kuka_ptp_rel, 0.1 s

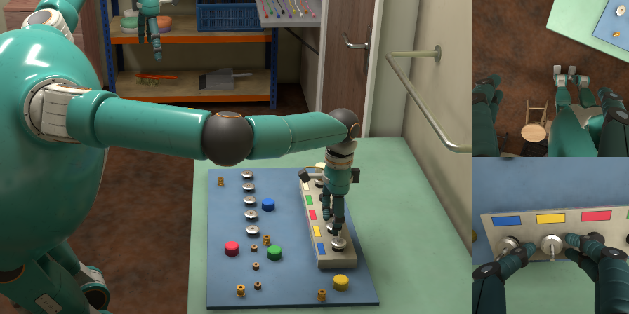R joints 95 69 -82 73 -83 77 132, 585 -362 65, 0 -1 -100, 31 95 -1, 39, tips 0 -29 146, 12 28 147, -12 28 147. L joints 126 86 -69 130 -55 97 -14, 323 207 313, 0 0 -100, 0 -100 0, 126, tips 0 75 145, 12 -74 147, -12 -74 147. Torso joints 431. Base. Camera -6 -1393 880, 29 82 -49, 94 -33 0

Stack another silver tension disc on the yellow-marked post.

R: PTP_REL {A1 -0.12, A2 1.76, A3 0.07, A4 4.45, A5 -0.48, A6 -0.35, A7 1.79}
R: GRIP(38.1)
